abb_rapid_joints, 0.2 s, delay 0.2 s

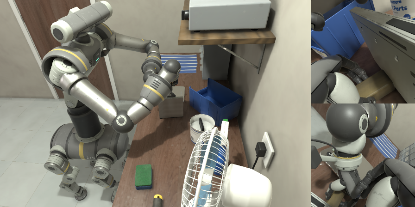R joints 77 26 -45 99 84 -93 -39, 588 -27 149, 0 -3 -100, -15 99 -3, 31, tips 13 -1 104, 17 41 103, 4 42 103, -8 34 56, -18 33 49. L joints 89 29 -94 115 25 -79 108, 585 -18 25, 5 -26 -97, -99 -15 -1, 27, tips 13 -20 104, 20 -60 105, 5 -60 105, -8 -36 47, -18 -35 43. Torso joints 179. Camera 697 -912 763, -17 77 -61, 99 15 -8
T_ROB_R: MoveAbsJ [77.3,25.5,-44.7,99.3,83.9,-92.9,-38.8], vmax, fine, tool0;
T_ROB_R: g_MoveTo 30.6;
T_ROB_R: Set_thumb [12.6,-1.3,104.3];
T_ROB_R: Set_index [17.0,41.4,103.0];
T_ROB_R: Set_middle [3.8,42.4,102.5];
T_ROB_R: Set_ring [-8.3,34.2,55.5];
T_ROB_R: Set_little [-18.2,33.1,49.5];
T_ROB_L: MoveAbsJ [89.2,28.6,-94.2,114.9,25.3,-78.6,108.0], vmax, fine, tool0;
T_ROB_L: g_MoveTo 26.7;
T_ROB_L: Set_thumb [12.8,-20.3,104.1];
T_ROB_L: Set_index [19.5,-59.7,105.3];
T_ROB_L: Set_middle [5.1,-59.5,105.2];
T_ROB_L: Set_ring [-8.5,-35.7,46.9];
T_ROB_L: Set_little [-18.2,-34.8,43.2];
Set_torso [178.6];

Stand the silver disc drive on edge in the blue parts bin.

T_ROB_R: MoveAbsJ [77.1,26.0,-44.3,99.1,84.4,-93.0,-39.7], vmax, fine, tool0;
T_ROB_R: g_MoveTo 31.4;
T_ROB_R: Set_thumb [12.6,-0.4,104.8];
T_ROB_R: Set_index [17.5,46.4,104.0];
T_ROB_R: Set_middle [3.8,47.3,103.5];
T_ROB_R: Set_ring [-8.3,34.2,54.9];
T_ROB_R: Set_little [-18.1,33.3,49.3];
T_ROB_L: MoveAbsJ [89.1,28.5,-94.3,114.7,25.4,-78.5,108.0], vmax, fine, tool0;
T_ROB_L: g_MoveTo 11.7;
T_ROB_L: Set_thumb [14.9,-40.2,98.1];
T_ROB_L: Set_index [18.7,-50.7,103.3];
T_ROB_L: Set_middle [4.5,-50.2,102.6];
T_ROB_L: Set_ring [-8.6,-35.2,47.1];
T_ROB_L: Set_little [-17.9,-34.9,43.3];
